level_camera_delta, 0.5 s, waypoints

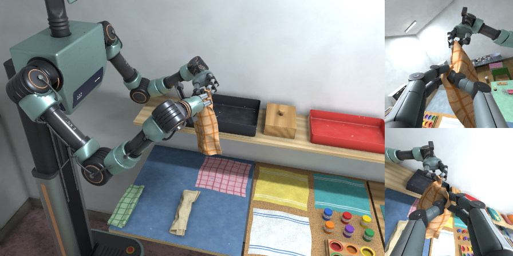R 48 561 977, 43 28 86, 79 -58 -21, 0, tips 0 -7 146, 12 4 148, -12 1 146. L 69 598 1117, 13 -4 -99, -86 49 -14, 0, tips 0 5 143, 12 -7 146, -12 -7 146. Base. Camera 1975, 1 56 83, 100 -2 0

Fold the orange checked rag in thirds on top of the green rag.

R498470513490506489501t500518490i500484492m500488494 L497511490493506520500t500491496i500510495m500510496 B499499500
